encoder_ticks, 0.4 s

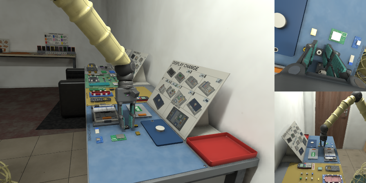R joints 143 1 24 102 -37 -55 130, 728 -80 28, 2 -25 -97, -100 -7 0, 27. Torso joints 437. Base. Camera 613 -692 354, 23 93 -29, 97 -23 5
3677,2065,2325,3206,1624,1425,3530,27,437,0,0,2048

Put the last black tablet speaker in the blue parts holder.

3679,2065,2325,3205,1625,1423,3528,36,437,0,0,2048
